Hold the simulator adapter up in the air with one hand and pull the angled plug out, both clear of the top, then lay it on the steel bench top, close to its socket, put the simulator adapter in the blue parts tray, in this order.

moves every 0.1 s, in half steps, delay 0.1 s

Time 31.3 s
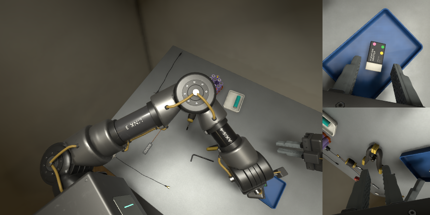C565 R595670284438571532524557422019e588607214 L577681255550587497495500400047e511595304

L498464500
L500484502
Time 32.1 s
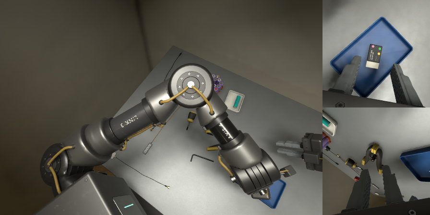C565 R595670284438571532525557422019e588607214 L576675255550587497495500400047e510592304

hold
hold
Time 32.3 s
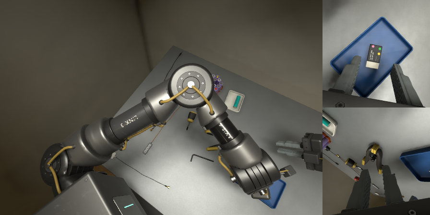C565 R595670284438571532524557422019e588607214 L576675255550587497495500400047e510592304

hold
hold
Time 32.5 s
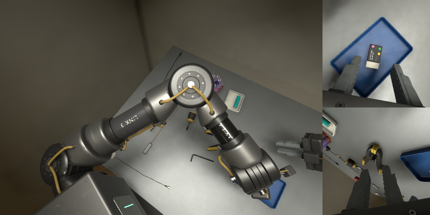C565 R595670284438571532524557422019e588607214 L576675255550587497495500400047e510592304

done
